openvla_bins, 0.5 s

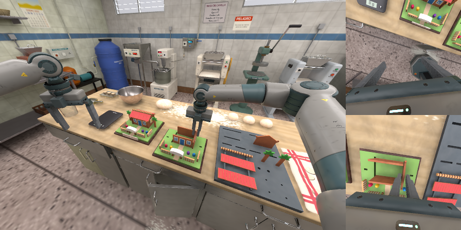R 137 108 685, 0 82 58, 93 22 -31, 17. L -410 50 520, 0 82 57, 100 -5 7, 128. Base. Camera 593, 0 -82 -58

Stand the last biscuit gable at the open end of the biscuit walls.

154 82 93 128 107 113 33 128 128 128 128 128 128 255 128 128 128
